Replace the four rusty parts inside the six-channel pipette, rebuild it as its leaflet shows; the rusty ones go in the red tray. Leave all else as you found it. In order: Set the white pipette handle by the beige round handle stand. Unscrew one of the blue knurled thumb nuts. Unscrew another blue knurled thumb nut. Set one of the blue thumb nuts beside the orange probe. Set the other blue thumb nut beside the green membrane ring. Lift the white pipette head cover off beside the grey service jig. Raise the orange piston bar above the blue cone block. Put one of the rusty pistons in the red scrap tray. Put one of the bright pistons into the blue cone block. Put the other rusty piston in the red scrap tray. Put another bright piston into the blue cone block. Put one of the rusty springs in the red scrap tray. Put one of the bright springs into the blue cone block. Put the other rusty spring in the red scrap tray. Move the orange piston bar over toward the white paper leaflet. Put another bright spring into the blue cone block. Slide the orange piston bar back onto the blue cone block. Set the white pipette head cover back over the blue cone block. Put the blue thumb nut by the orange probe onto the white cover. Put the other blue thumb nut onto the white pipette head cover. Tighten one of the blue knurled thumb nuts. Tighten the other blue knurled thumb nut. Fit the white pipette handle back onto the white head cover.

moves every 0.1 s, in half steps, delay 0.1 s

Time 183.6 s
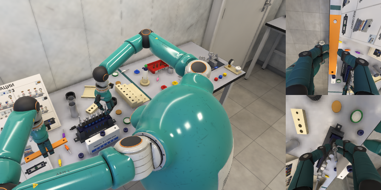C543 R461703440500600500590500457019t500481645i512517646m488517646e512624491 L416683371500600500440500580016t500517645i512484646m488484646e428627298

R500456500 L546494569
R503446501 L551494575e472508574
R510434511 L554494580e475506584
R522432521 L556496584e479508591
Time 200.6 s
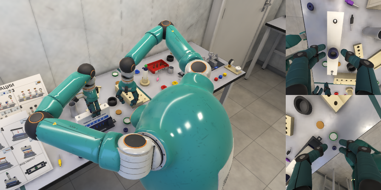C543 R489698445500600500600500501029t500476646i512522647m488522646e529622503 L448690430500600498440501580043t500530645i512471647m488471647e424635359

R493542432498464501500 L486448446500472500500
R494538443498472501500 L480468425500458500500
R496536457500482500500 L477494411500448500500
R498532474500490500500 L478518412500444500500
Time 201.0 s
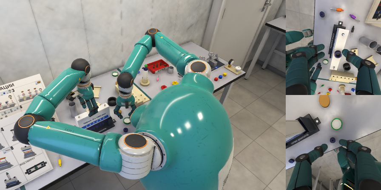C543 R488708431500600500597500526029t500476646i512522647m488522646e517629496 L444682417500600499422501563045t500532645i512469647m488469647e421631344

R499528489 L479536423500442500500
R499516498 L484554437501440502500
R500506500 L486570446501442502500
L487574453500448500500
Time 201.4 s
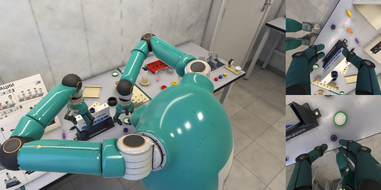C543 R488713428500600500596500529029t500476646i512522647m488522646e515632495 L440693399499600500402500518045t500532645i512469647m488469647e420636327

L486572455500454500500
L490564462500466500500
L492556470500476500500
L495544482500488500500
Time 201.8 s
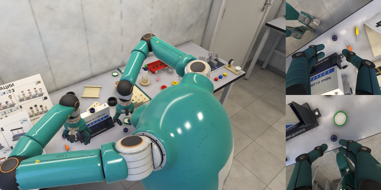C543 R488713428500600500596500529029t500476646i512522647m488522646e515632495 L438706392500600500400500492045t500532645i512469647m488469647e421642318

L497534490500496500500
L498518496
hold
hold
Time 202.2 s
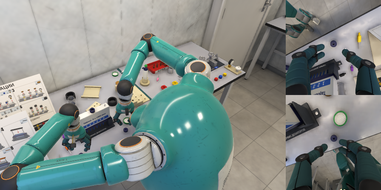C543 R488713428500600500596500529029t500476646i512522647m488522646e515632495 L437712390500600500401500489045t500532645i512469647m488469647e422645317

L500500500
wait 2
R500514500 L498514501t500496500i500505500m500505500e499500503
R500528500 L496528502
R498538501 L496538502t500496500i500505500m500505500
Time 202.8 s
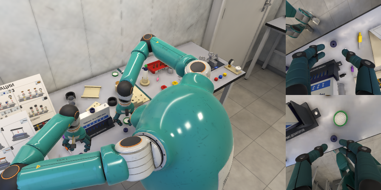C543 R488716428500600500596500529029t500476646i512522647m488522646e515635495 L437715390500600500401500489039t500529645i512473647m488473647e422645317

R498542501 L496542500t500496500i500505500m500505500
R500542500 L497544499t500496500
R500536500 L500538500t500498500i500502500m500502500
R500528500 L500530500t500493499i500506499m500506499
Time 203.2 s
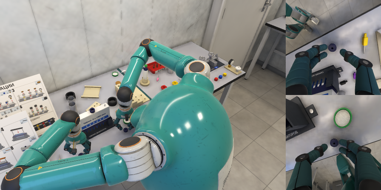C543 R488724428500600500596500529029t500476646i512522647m488522646e514641494 L437724390500600500401500489031t500525645i512477647m488477647e422650318

R500520500 L500522500t500498500i500502500m500502500
R500512500 Lt500494499i500506499m500506499
Lt500502501i500498501m500498501
L500500500
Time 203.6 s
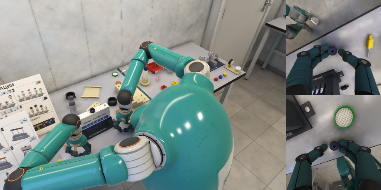C543 R488727428500600500596500529029t500476646i512522647m488522646e514643494 L437727390500600500401500489024t500521645i512480647m488480646e423652318

hold
Rt500504500i500496500m500496500 Lt500496500i500505500m500505500
Rt500505500i500495500
Rt500505500i500495500m500496500 Lt500495500i500506500m500506500
Rt500505500i500495500m500495500 Lt500495500i500506500m500506500
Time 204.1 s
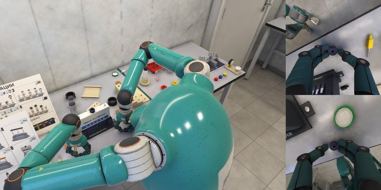C543 R488727428500600500596500529021t500481646i512518647m488519646e514643494 L437727390500600500401500489018t500519645i512483647m488483647e423652318

Rt500505500i500495500 Lt500501500i500506500m500506500
Rt500501500i500499500m500495500 Lt500497499i500503499m500503499
Rt500504498i500497499m500498499 Lt500490496i500507497m500506497
Rt500510496i500492497m500494498 Lt500483493i500510495m500509495
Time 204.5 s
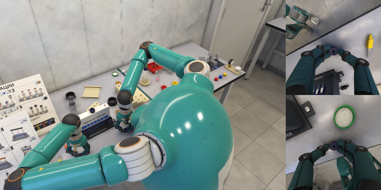C543 R488727428500600500596500529018t500482646i512517647m488516647e514643494 L437727390500600500401500489015t500519646i512486647m488486647e423652318

Rt500517493i500488495m500490496 Lt500482493i500512495m500511495
Ri500487495m500489495
Rt500516493m500488495 Lt500485494i500513495m500512496
Ri500487495
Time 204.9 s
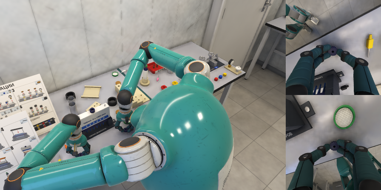C543 R488727428500600500596500529015t500484645i512516647m488515646e514643494 L437727390500600500401500489013t500516645i512486647m488486646e423652318

Rm500489496
Ri500486495
hold
R500498500 L500498500
R498486501 L499486503
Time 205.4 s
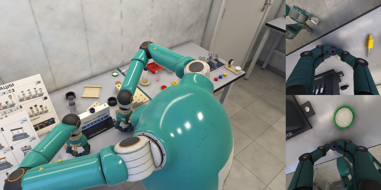C543 R488727428500600500596500529014t500484645i512516647m488515646e514643494 L437727390500600500401500489013t500516645i512486647m488486647e423652318

R496470502 L500470504
R492456502500498500500 L500454509500496500500
R487446502500494500500 L497444513500492500500
R483434502500490500500e497446499 L496430518500488500500
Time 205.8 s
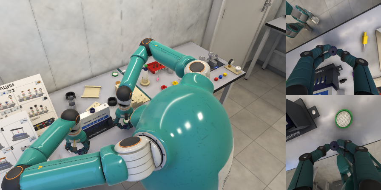C543 R486718429500600500595500531014t500484645i512516647m488515646e515636494 L436718392500600500401500486013t500516645i512486647m488486647e422648319

R479424504500488500500 L496420522500484500500
R478416505500486500500 L497412526500480500500e492454524
R476410505500482500500 L496406529500478500500
R473408505500482500500 L496404529500476500500
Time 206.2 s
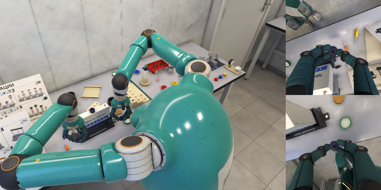C543 R481700430499600500591501541014t500484645i512516647m488515646e515623494 L435698397500600500404500472013t500516645i512486647m488486647e420638323

R470410506499482498500 L496408531500476500500
R466418508501484497500 L491422549500476500500
R463432507500486500500 L488442569500478500500
R457466508500490500500 L486466579500480500500
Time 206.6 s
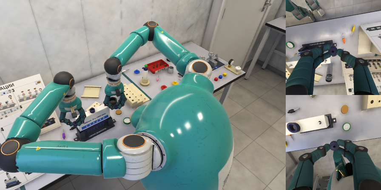C543 R473681431500600500585500553014t500484645i512516647m488515646e516615493 L433680410500600500412500453013t500516645i512486647m488486647e420631334

R456498511500492500500e485500488 L484488580500482500500
R466518508 L486504570500488500500
R478520505 L488512557501492502500
R489514501 L493520539501494502500
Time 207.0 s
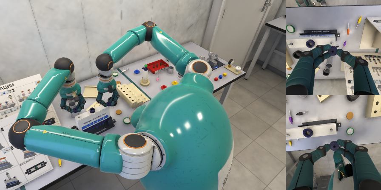C543 R466684433500600500584500555014t500484645i512516647m488515646e513616491 L431681423500600500416500446013t500516645i512486647m488486647e421631349

L496522522
L497516508
L499506503
hold
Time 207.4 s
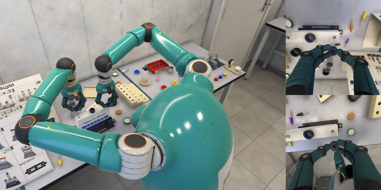C543 R466685433500600500584500555014t500484645i512516647m488515646e513616491 L430684426500600500417500445013t500516645i512486647m488486647e422633352

hold
hold
R494502510 L504500491
R487504518 L511502481
R484504521 L513504478
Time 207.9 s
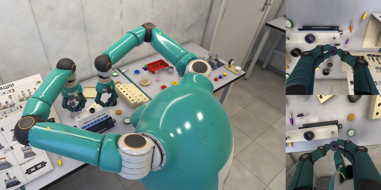C543 R464685435500600500584500555014t500484645i512516647m488515646e513617491 L432685424500600500417500445013t500516645i512486647m488486647e421633350

R484504521 L512506479
R485506519 L510508479
R488510517 L510510484
R492514511 L506512490
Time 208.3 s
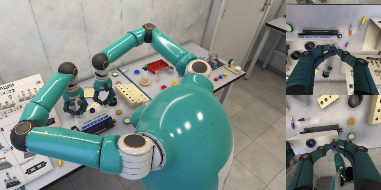C543 R462686439500600500584500555014t500484645i512516647m488515646e514619492 L434686420500600500417500445013t500516645i512486647m488486647e421634346

R496516504 L501516497
R500516500 L500516500
R500514500 L500512500
R500512500
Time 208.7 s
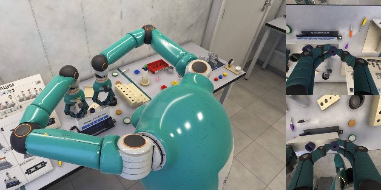C543 R461689439500600500584500555014t500484645i512516647m488515646e513620492 L434689420500600500417500445013t500517645i512486647m488486647e421635346

hold
hold
R498502501
R498504501
hold
R498506501
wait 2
R499504503500522500500 L498502501500522500500
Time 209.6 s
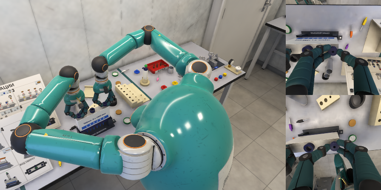C543 R461690439500600500584500555014t500484645i512516646m488515646e513621492 L434689420500600500417500445013t500517645i512486647m488486647e421636346

R499502503500550500500t500514494e502490499 L498500501500550500500
R499502503500580500500 L499500503500580500500
R499502503501604502500 L499500503500604500500
R499502503500614500500e502488499 L499502503500612500500
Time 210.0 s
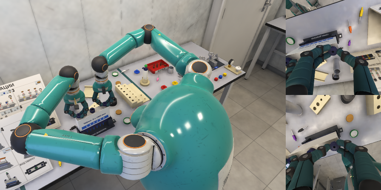C543 R461690439500600500599500513014t500484645i512515646m488515646e513619492 L434689420500600500401500488013t500517645i512486647m488486647e421636346

R499502503498616501500 L499502503500614500500
R501504502498616501500 L499500503498616501500
R501502502500616500500e501486497 L499500503498616501500
R501502502500616500500 L499502503499616498500e501492502
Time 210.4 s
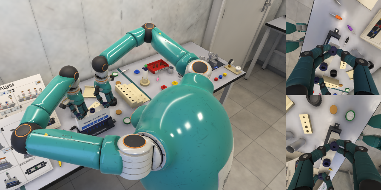C543 R461690440500600500574500433014t500484645i512515646m488515646e514616491 L434689420500600500426500568013t500517645i512486647m488486647e421636347

R501502502500616500500 L501502502499614498500
R503502501498616501500 L503500501500614500500
R502502499498616501500e501486497 L503502501500616500500
R502502499500616500500 L503502501499616498500
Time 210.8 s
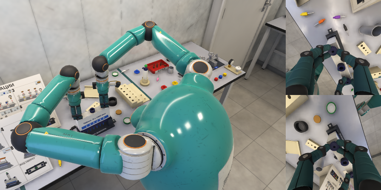C543 R462690440500600500485500401014t500484645i512515646m488515646e514613491 L434689420499600500515500599013t500516645i512486647m488486647e421635347

R502502499500616500500e498484492 L503500501499616498500
R501502497500616500500 L503500501499616498500
R501502497498616501500e498482492 L503502501499616498500
R501502497498616501500 L502502499501616497500
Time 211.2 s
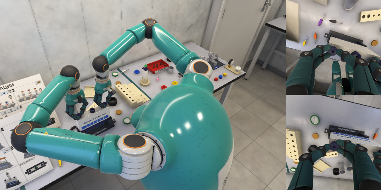C543 R462690440500600500414500448014t500484645i512515646m488515646e514610489 L434689420499600499585501552013t500516645i512486647m488486647e421635347

R500502496500616500500 L502500499501616497500
R498502496500616500500e496482488 L502502499499616498500
R498502496498608501500 L502502499499608498500
R498502496498566501500 L502500499499566498500
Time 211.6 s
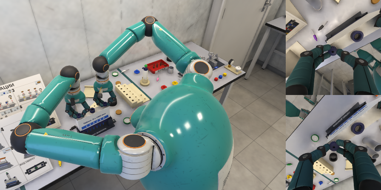C543 R462690439500600500405500531014t500483645i512514646m488515646e514606488 L434689420500600500595500470013t500516645i512486647m488486647e421635346

R499502498500522500500 L503502501500524500500
hold
R499502498500500500500
hold
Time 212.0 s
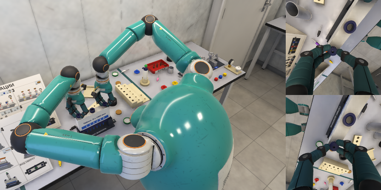C543 R462690439500600500409500541014t500483645i512515646m488515646e514606487 L434689420499600500591501460013t500516645i512486647m488486647e420635346

Rt500512496i500491497m500492498 Lt500489496i500510496m500509496
Rt500504499i500497499m500497499 L503500501499498498500t500496499i500503499m500503499
R497502499500494500500t500499500i500501500m500501500 L503500501499494498500t500501500i500499500m500499500
R499502498500482500500t500498500i500502500m500502500 L501502502502482499500t500502500i500498500m500498500
R499502498500464500500t500497500i500504500m500503500e501502502 L501502502502464499500t500503500i500497500m500498500
R500500500500434500500m500503500 L501500502500434500500t500504500i500496500m500497500
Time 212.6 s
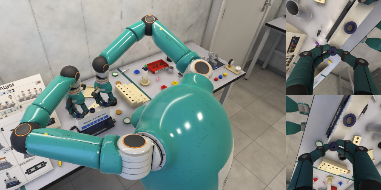C543 R462690439500600500404500528019t500480646i512517646m488517646e514606488 L435689420500600500596500473018t500519645i512483647m488483647e420635346

R499498503500408500500 L501498502500408500500m500497500
R499498503500396500500e504512507 L500498500500398500500t500501500
R499498503500394500500i500502500m500502500 L498498501500396500500
R500496500500394500500t500499500 L498498501501394502500i500499500
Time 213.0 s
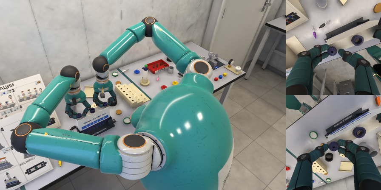C543 R462689440500600500411500455023t500479646i512519646m488519646e514609489 L435689420500600500590500544024t500521645i512480647m488480647e421635346

R501500502502396499500e499514507 L501502502501394502500m500499500
R498498501502394499500 L499500503500394500500t500501500e499494503
R498500501500394500500m500501501 L498500501500396500500
R497498499500396500500 L497498499501396502500
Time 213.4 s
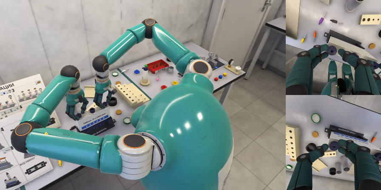C543 R461689440500600500469500405025t500478646i512520646m488520646e514612491 L434689421500600500531500595025t500522645i512479647m488479647e421634347

R498502501502396499500e499512503 L497502499500394500500
R497500499500394500500 L497500499500394500500
R497500499500394500500 L497500499501394502500
R500502500502394499500e496510502 L499502498501394502500
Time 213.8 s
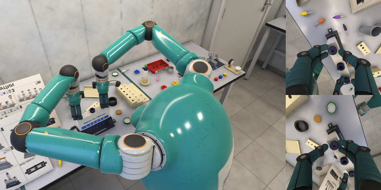C543 R461689440500600500538500407025t500478646i512520646m488521647e514616491 L434689420500600500462500593025t500522645i512479647m488479647e421634346

R500502500502394499500 L499500498500396500500
R499500498500396500500 L499500498500396500500
R499500498500396500500e500508500 L498500501500394500500
R499500498500394500500 L500500500500394500500
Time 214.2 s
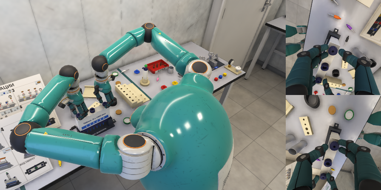C543 R461689440500600500592500462025t500478646i512520646m488521647e514618492 L434689420500600500407500538025t500522645i512479647m488479647e421634346

R499500498500394500500 L501500497500394500500
R501502497500394500500e498510501 L501504497500396500500
R501500497500402500500 L499502498501402502500
R500500500500440500500 L499500498501438502500
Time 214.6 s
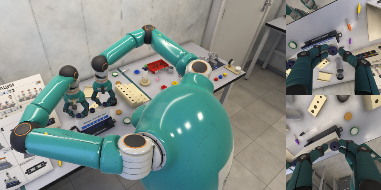C543 R461689439500600500592500540025t500478646i512520646m488521647e514620492 L434689420500600500408500461025t500522645i512479647m488479647e421634346

R500502500500478500500
hold
hold
Rt500504500i500497501m500495500 Lt500496500i500505499m500506499
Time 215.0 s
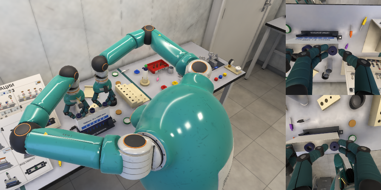C543 R461689439500600500583500556025t500478646i512520646m488521647e514621492 L434689420500600500417500445025t500522645i512479647m488479647e421634346

R500500500500502500500t500505500i500496501m500494500 Li500506499
Rt500505500m500494500 Lt500496500m500506499
R500500500500504500500t500505500i500494500m500499500 L500500500499504498500t500496500i500501500m500505500
R500500500500512500500t500500499i500494499m500500499 L500500500499512498500t500498499i500502499m500501499
